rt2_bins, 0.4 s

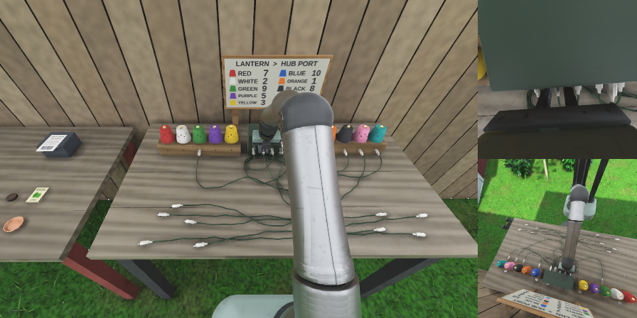R 701 39 56, 26 1 -97, 1 -100 -1, 22. Base. Head 0 46. Camera 13 150 704, 70 0 -72, 0 -100 0

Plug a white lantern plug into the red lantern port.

0 123 129 140 128 128 128 203 128 128 128 128 128
